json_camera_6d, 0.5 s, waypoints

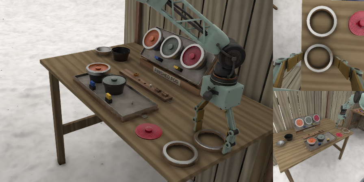R 283 177 1115, -5 89 46, -50 -42 76, 142. Base. Camera 679, 5 -89 -46
{"arm": {"position": [0.283, 0.177, 1.115], "rotation": [-0.863, 0.192, -0.467, -0.502, -0.419, 0.756], "gripper": 0.142}, "base": [0.000, 0.000, 0.000]}

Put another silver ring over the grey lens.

{"arm": {"position": [0.283, 0.177, 1.115], "rotation": [-0.863, 0.199, -0.464, -0.503, -0.419, 0.756], "gripper": 0.092}, "base": [0.000, 0.000, 0.000]}
